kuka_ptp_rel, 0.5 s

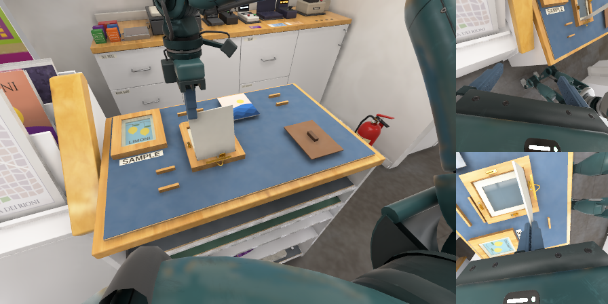R joints 125 16 -126 81 -47 76 138, 491 -81 174, -8 4 -100, -100 1 8, 2. L joints 11 71 18 104 108 -101 -11, 385 388 185, 21 -55 -81, -57 -74 36, 110. Torso joints 411. Base. Head -20 46. Camera 105 -28 440, 65 -24 -72, -34 -94 0

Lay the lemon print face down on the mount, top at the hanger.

R: PTP_REL {A1 -0.03, A2 1.04, A3 0.03, A4 0.66, A5 0.02, A6 -0.65, A7 -0.39}
R: GRIP(0.0)
L: PTP_REL {A1 0.05, A2 0.03, A3 -0.07, A4 0.02, A5 0.01, A6 0.03, A7 0.03}
